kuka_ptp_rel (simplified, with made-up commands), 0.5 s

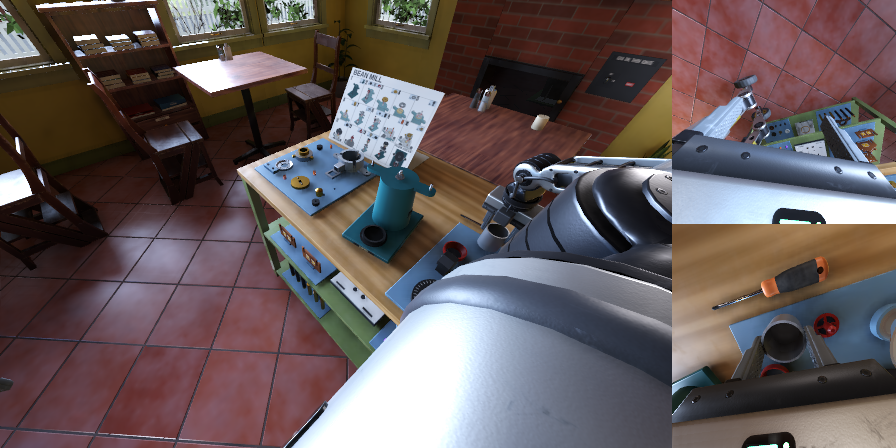R joints 96 120 -124 91 -105 58 -106, 130 -656 856, -2 -17 -98, -100 9 0, 54. L joints 69 62 -68 124 -96 98 -61, 359 240 1004, 0 0 -100, 87 -50 0, 110. Torso joints 472. Base. Head -42 47. Camera 99 -54 1344, 51 -46 -73, -67 -74 0

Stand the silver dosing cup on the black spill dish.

R: PTP_REL {A1 -4.42, A2 2.06, A3 20.96, A4 16.77, A5 0.76, A6 19.73, A7 9.78}
R: GRIP(44.7)
L: PTP_REL {A1 0.40, A2 -0.05, A3 0.23, A4 0.05, A5 0.46, A6 0.42, A7 0.13}
SET_torso({t1 -3.2})
